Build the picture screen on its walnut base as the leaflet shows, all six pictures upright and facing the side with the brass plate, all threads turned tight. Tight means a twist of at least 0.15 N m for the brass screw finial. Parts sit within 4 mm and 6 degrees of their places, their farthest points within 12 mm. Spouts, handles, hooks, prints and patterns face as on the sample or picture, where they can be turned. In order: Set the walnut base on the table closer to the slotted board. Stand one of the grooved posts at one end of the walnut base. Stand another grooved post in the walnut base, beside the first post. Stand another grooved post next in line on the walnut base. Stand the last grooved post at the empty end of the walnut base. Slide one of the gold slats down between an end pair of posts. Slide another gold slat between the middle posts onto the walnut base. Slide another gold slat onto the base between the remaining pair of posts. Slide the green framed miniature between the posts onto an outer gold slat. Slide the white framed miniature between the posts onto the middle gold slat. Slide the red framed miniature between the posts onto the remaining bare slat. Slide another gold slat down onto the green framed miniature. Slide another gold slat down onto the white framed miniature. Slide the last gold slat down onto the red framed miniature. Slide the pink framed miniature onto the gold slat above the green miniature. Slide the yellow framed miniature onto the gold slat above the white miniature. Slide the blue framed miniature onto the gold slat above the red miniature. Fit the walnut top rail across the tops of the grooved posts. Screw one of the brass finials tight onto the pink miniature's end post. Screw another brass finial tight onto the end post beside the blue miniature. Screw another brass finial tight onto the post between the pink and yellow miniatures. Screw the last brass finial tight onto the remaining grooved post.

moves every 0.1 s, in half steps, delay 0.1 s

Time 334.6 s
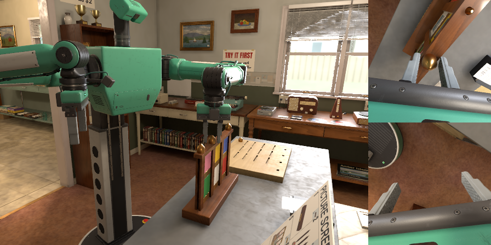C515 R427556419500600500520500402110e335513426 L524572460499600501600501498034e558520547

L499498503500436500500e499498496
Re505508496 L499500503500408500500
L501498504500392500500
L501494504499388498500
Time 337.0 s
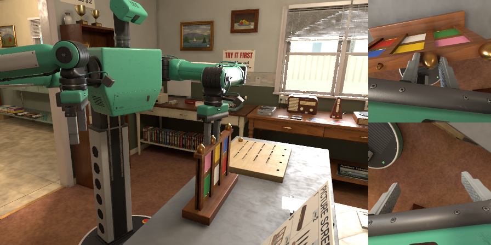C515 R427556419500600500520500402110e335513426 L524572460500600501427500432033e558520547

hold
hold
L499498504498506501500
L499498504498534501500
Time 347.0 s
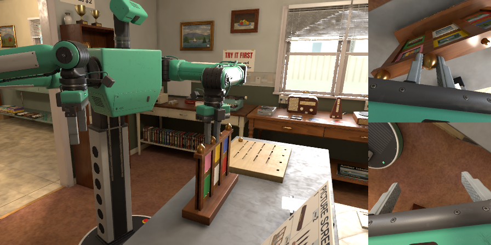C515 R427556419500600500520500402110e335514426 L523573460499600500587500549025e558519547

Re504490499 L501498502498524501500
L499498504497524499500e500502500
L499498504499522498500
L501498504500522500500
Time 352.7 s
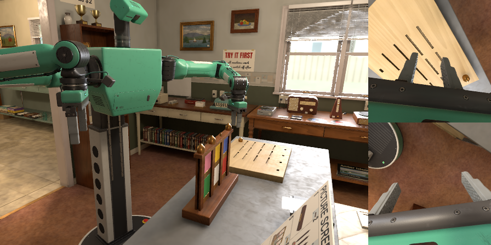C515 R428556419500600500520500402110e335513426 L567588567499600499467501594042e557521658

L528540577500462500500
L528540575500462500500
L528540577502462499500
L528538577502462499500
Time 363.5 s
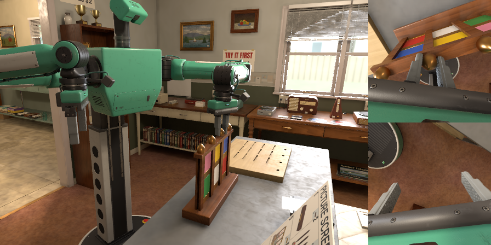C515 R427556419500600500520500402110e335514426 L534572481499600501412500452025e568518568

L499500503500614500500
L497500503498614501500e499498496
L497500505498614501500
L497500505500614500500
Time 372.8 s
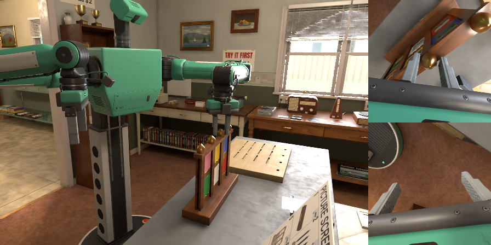C515 R427556419500600500520500402110e335514426 L534572481500600500592500538035e568519568

L501498504500388500500
L501498502500386500500e499500496
L499498503500384500500
L499498504500386500500
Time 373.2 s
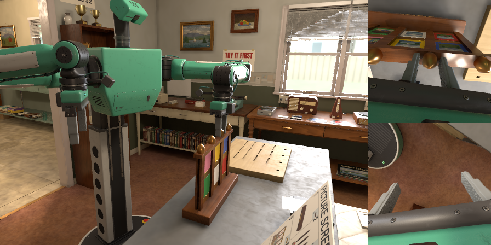C515 R427556419500600500520500402110e335514426 L534572481500600500544500590035e568519568

L499498504500388500500e499500498
L501500504501386502500
L501498502501386502500e498496494
L499498503500384500500
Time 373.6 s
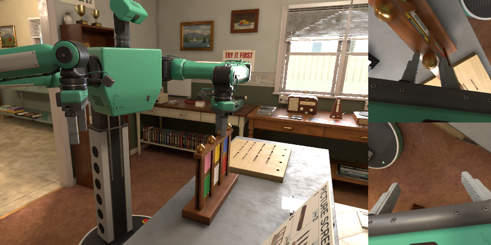C515 R427556419500600500520500402110e335514426 L534572481499600500463499593035e568519568

L499498503500384500500
L499498504500386500500e499500496
L501498504500386500500
L501498504500386500500
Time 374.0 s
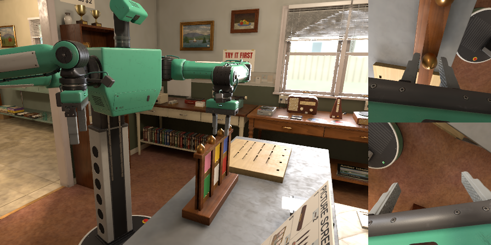C515 R427556419500600500520500402110e335514426 L534572481500600501406500535035e568518568

L499498503500386500500e499502496
L499498503500388500500
L499498503500400500500
L501498504500418500500e499498496
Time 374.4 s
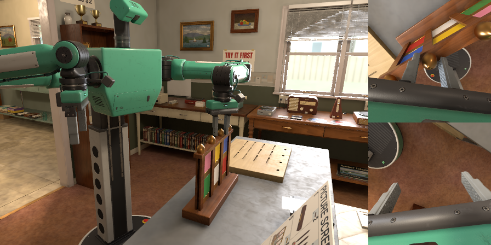C515 R427556419500600500520500402110e335514426 L534572481500600501411500455035e568519568

L501500504500452500500
L499498504500482500500
hold
L501498502498500501465
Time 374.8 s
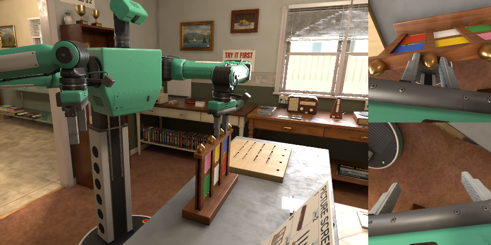C515 R427556419500600500520500402110e335514426 L534572481500600501428500431035e568518568

hold
hold
L499498504
L499498504500506500500
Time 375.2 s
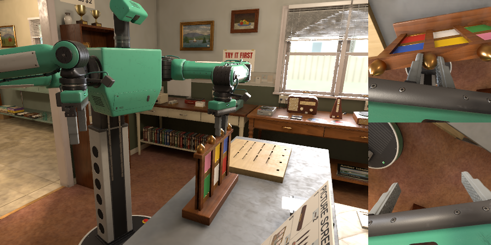C515 R427556419500600500520500402110e335514426 L534572481500600500428500431024e568518568

L499498504500532500500
L499498504500564500500
L499498504500592500500
L501498504500606500500e499498496
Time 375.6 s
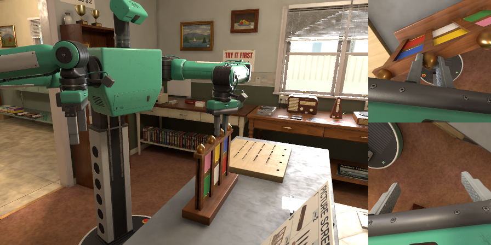C515 R427556419500600500520500402110e335514426 L534572481499600500410500457024e568519568

L501498504500612500500
L501498504500614500500
L499498504500614500500e499500496
L499498504500614500500
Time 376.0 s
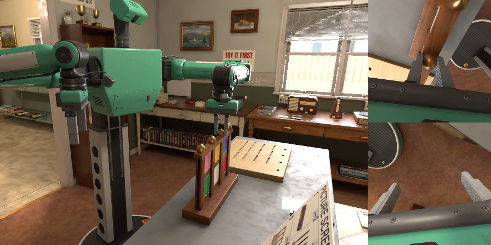C515 R427556419500600500520500402110e335514426 L534572481500600501411499546024e568519568

L499498504500614500500
L499498504500614500500e499500498
L499498504500614500500
L499498504500616500500
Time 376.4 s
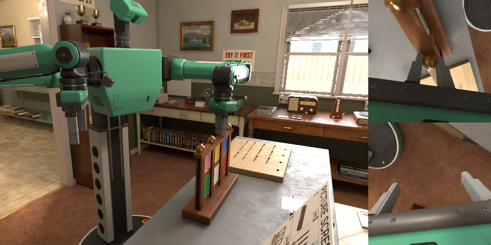C515 R427556419500600500520500402110e335514426 L534572481500600500464500593024e568519568

L501498504500614500500e499500498
L501498502500614500500
L499498503500614500500
L499498504500614500500e499500498
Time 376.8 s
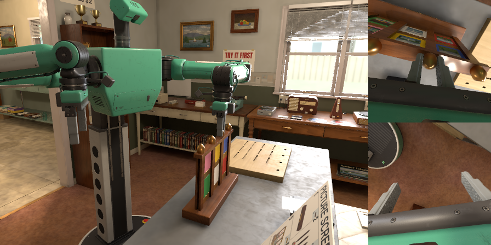C515 R427556419500600500520500402110e335514426 L534572481500600500546500589024e568519568

L499498504500614500500
L499498504500614500500
L499498504500602500500
L499498504500584500500e499496496
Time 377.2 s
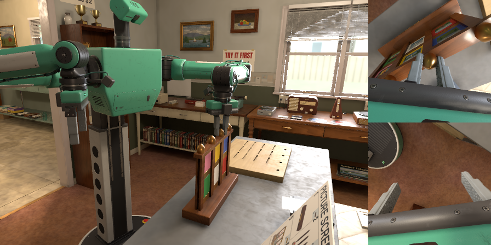C515 R427556419500600500520500402110e335514426 L534572481500600500598500520024e568519568

L499498504500548500500
L499498503500518500500
hold
hold
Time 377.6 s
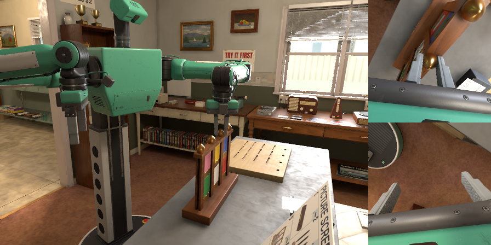C515 R427556419500600500520500402110e335514426 L534573481500600500600500497024e568518568

L501498504501500502510
hold
hold
hold
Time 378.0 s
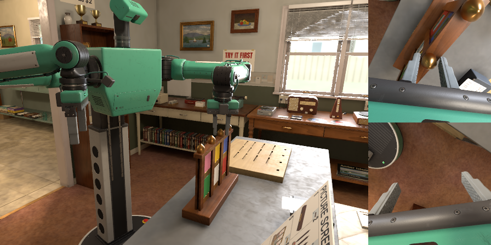C515 R427556419500600500520500402110e335514426 L534572481499600500600501497034e568518568

L499498503500494500500
L499498503500468500500
L499498503500440500500
L501500504500414500500
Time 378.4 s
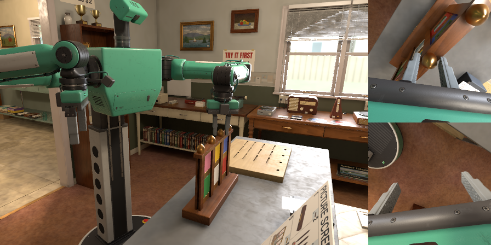C515 R427556419500600500520500402110e335514426 L534572481499600500599501513034e568519568

L501500504500396500500e499498496
L499500504500386500500
L499498503500386500500
L499498503500386500500e498498494
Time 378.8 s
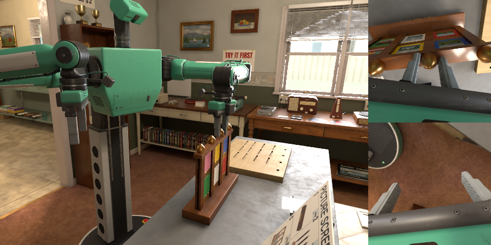C515 R427556419500600500520500402110e335514426 L534573481499600500563500577034e568519568

L501498502502386499500
L501498504500386500500
L499498504500384500500e499502498
L499498504500386500500
